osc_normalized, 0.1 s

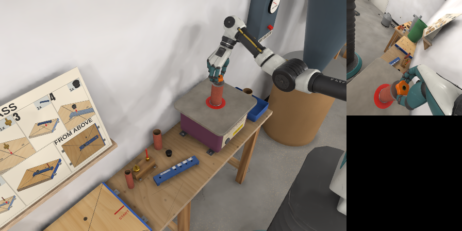R 602 -293 339, 0 0 -100, 12 99 0, 33, tips 15 23 124, 24 70 125, 7 71 125, -10 41 63, -21 39 58. Base. Camera 176 601 1099, 43 -55 -72, -81 -59 -2

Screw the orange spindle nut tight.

[-0.003, 0.001, -0.002, -0.001, 0.000, -0.156, 0.62, 0.000, 0.000, 0.000, -0.003, -0.009, -0.004, 0.001, -0.006, -0.004, 0.000, 0.000, -0.008, 0.000, 0.000, 0.000, 0.000, 0.000, 0.000]
